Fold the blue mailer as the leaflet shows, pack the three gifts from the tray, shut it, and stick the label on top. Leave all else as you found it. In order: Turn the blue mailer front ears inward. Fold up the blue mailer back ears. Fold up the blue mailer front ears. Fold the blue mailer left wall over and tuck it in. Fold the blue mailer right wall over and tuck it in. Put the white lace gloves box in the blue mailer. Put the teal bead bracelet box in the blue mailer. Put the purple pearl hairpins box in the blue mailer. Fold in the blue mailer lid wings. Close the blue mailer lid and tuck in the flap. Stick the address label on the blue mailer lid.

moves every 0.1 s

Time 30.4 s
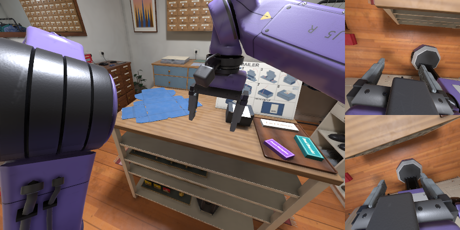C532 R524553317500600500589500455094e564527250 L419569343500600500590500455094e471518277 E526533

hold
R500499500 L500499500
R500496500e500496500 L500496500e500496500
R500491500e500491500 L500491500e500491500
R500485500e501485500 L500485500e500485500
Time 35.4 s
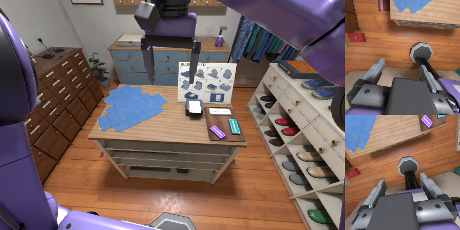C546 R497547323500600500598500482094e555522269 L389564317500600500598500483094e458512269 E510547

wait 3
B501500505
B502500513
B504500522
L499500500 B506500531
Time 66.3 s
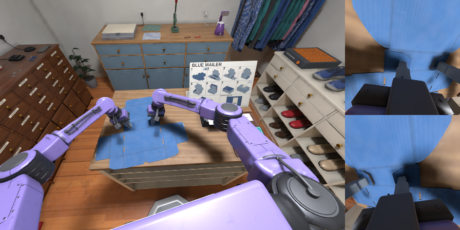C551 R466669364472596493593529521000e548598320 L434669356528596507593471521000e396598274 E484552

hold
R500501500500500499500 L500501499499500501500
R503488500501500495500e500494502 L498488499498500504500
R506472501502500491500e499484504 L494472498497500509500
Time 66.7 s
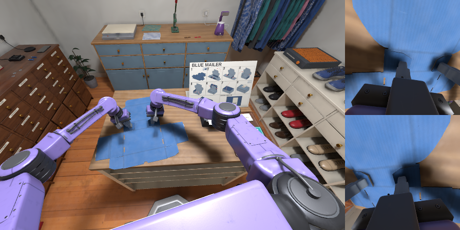C551 R466669364475597494594526522000e547597321 L433669356525597506594474522000e396597274 E484552

R512457502503500488500e500473507 L488457497497500513500
R518453501503500486500e503470506 L483453493497500514500
R523464495503500487500 L482464486497500512500
R526478488502500490500 L482478477498500509500
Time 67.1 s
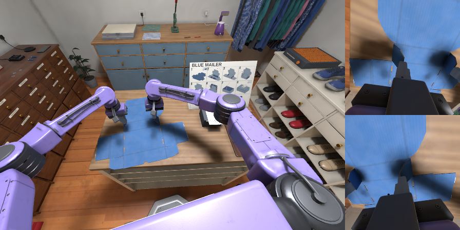C551 R471654364490599498597510522000e548588323 L428654354509600503597490522000e393588275 E484552

R532492475501500492500 L482493463498500507500e472491477
R539500464501500494500e544493501 L481501451498500506500e466495468
R543506455500500495500e550497498 L481507442498500505500e464497461
R544510452500500497500e551500494 L482510438e464498456
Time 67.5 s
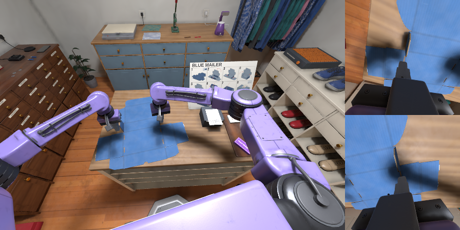C551 R484653353498600500598502522000e562584323 L422653338501600501597499522000e383585264 E484552

R544513452e549501491 L483512438e467501453
R543515452e548502488 L482515438e471502451
R542515451e546503486 L483516439499500500500e475502449
R541516452e544503483 L483516440e478501448
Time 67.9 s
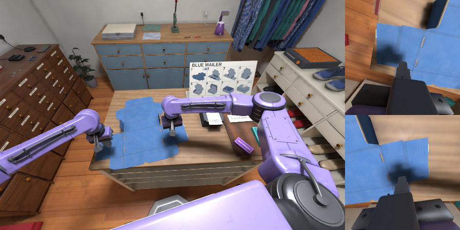C551 R499657336500600501597500522000e580585319 L416657317500600501597500522000e372585247 E484552

R537517456e538505483 L485517446
R532519464e530508484 L488519454
R520524477 L493524471
R510529489 L497529486
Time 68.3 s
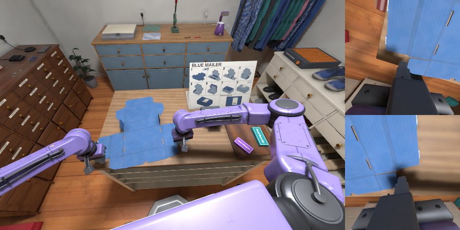C551 R510664324499600501598500522000e591587315 L411664301500600501597500523000e367586233 E484552

R502527497 L500528497
R499521500 L501521501
R498512499 L501512500
hold
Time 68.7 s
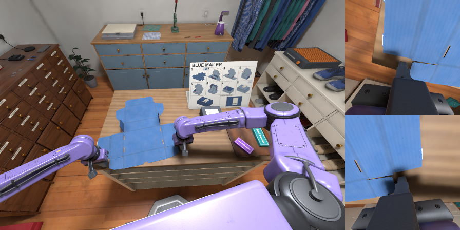C551 R511672322500600500597500522000e590590314 L411672299500600500597500522000e368588233 E484552

hold
hold
R496501497 L505502500
R492501496 L509501500
